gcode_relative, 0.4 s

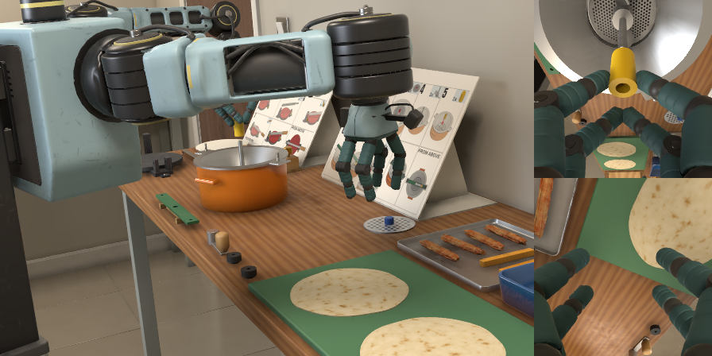R 455 -238 153, 0 0 -100, -99 -16 0, 53, tips 19 -35 131, 19 35 131, -19 35 131, -19 -36 131. L 577 276 192, -10 -28 -95, 94 -33 0, 16, tips 19 16 130, 19 -16 130, -19 -5 131, -19 6 131. Base. Camera -392 -1075 490, 59 77 -25, 78 -62 -8

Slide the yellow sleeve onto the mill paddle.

T1 G91 G1 X0.0 Y0.0 Z0.0 A0.0 B0.0 C0.0 S53.4
T2 G91 G1 X-0.1 Y-0.6 Z-8.0 A0.0 B0.0 C0.0 S1.3
